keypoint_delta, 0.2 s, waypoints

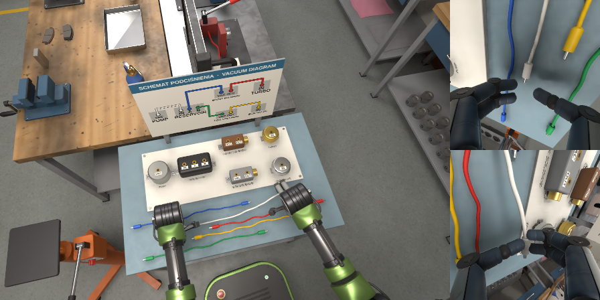R 218 996 274, -10 80 59, -45 -56 69, 3, tips 0 -9 126, 12 10 131, -12 12 131. L -181 1040 140, -18 95 25, 30 29 -91, 23, tips 0 20 129, 12 -19 131, -12 -19 131. Base. Camera 1075, 0 91 41, 100 0 0

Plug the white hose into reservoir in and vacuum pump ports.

R500500500498497503502502497t500513492i500486491m500486492 L500500500t500500500i500499500m500499500 B500500500
